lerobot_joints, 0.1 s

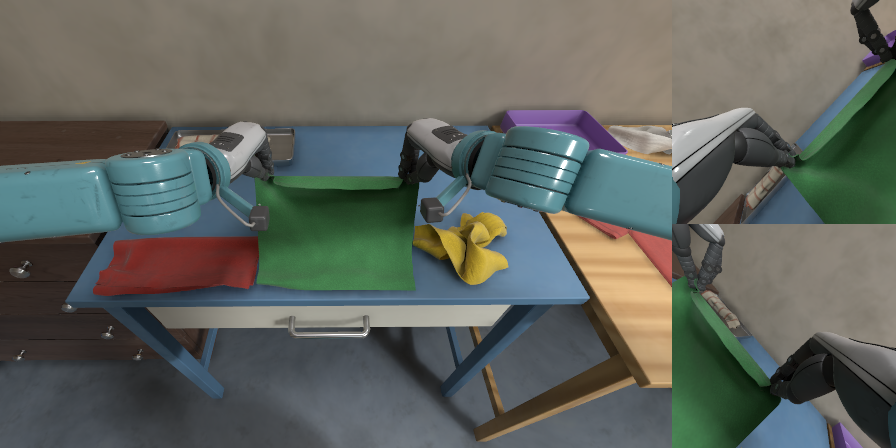R joints 85 47 -77 123 27 -64 66, 578 -114 947, 39 13 -91, 86 29 41, 0, tips 14 38 125, 22 47 124, 3 47 126. L joints 95 46 -91 125 18 -69 82, 577 114 946, 46 -10 -88, -87 19 -47, 0, tips 13 -44 125, 20 -52 126, 5 -53 127. Torso joints 218. Base. Head 0 49. Camera 184 0 1269, 66 0 -75, 0 -100 0
{"right_j1.pos": 85.2, "right_j2.pos": 47.1, "right_j3.pos": -77.4, "right_j4.pos": 122.8, "right_j5.pos": 26.8, "right_j6.pos": -63.8, "right_j7.pos": 66.0, "right_grip.pos": 0, "right_thumb_x.pos": 14.4, "right_thumb_y.pos": 37.7, "right_thumb_z.pos": 124.7, "right_index_x.pos": 22.2, "right_index_y.pos": 46.7, "right_index_z.pos": 124.5, "right_middle_x.pos": 3.4, "right_middle_y.pos": 47.0, "right_middle_z.pos": 125.8, "left_j1.pos": 94.6, "left_j2.pos": 45.5, "left_j3.pos": -91.1, "left_j4.pos": 125.1, "left_j5.pos": 18.3, "left_j6.pos": -69.0, "left_j7.pos": 82.2, "left_grip.pos": 0, "left_thumb_x.pos": 13.1, "left_thumb_y.pos": -44.2, "left_thumb_z.pos": 125.2, "left_index_x.pos": 20.1, "left_index_y.pos": -51.8, "left_index_z.pos": 126.0, "left_middle_x.pos": 4.5, "left_middle_y.pos": -53.1, "left_middle_z.pos": 126.7, "t1.pos": 218.3, "forward.pos": 0.0, "left.pos": 0.0, "turn_left.pos": 0.0, "pan.pos": 0.1, "tilt.pos": 48.7}

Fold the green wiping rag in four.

{"right_j1.pos": 83.1, "right_j2.pos": 45.4, "right_j3.pos": -78.0, "right_j4.pos": 117.5, "right_j5.pos": 24.6, "right_j6.pos": -59.8, "right_j7.pos": 65.1, "right_grip.pos": 0, "right_thumb_x.pos": 16.8, "right_thumb_y.pos": 55.1, "right_thumb_z.pos": 119.3, "right_index_x.pos": 20.0, "right_index_y.pos": 37.8, "right_index_z.pos": 120.8, "right_middle_x.pos": 4.4, "right_middle_y.pos": 41.3, "right_middle_z.pos": 122.7, "left_j1.pos": 92.1, "left_j2.pos": 44.1, "left_j3.pos": -91.6, "left_j4.pos": 119.8, "left_j5.pos": 15.7, "left_j6.pos": -65.1, "left_j7.pos": 82.1, "left_grip.pos": 0, "left_thumb_x.pos": 16.7, "left_thumb_y.pos": -64.0, "left_thumb_z.pos": 118.2, "left_index_x.pos": 19.6, "left_index_y.pos": -39.3, "left_index_z.pos": 121.0, "left_middle_x.pos": 4.9, "left_middle_y.pos": -44.9, "left_middle_z.pos": 122.4, "t1.pos": 218.3, "forward.pos": 0.1, "left.pos": 0.0, "turn_left.pos": 0.0, "pan.pos": 0.1, "tilt.pos": 48.6}
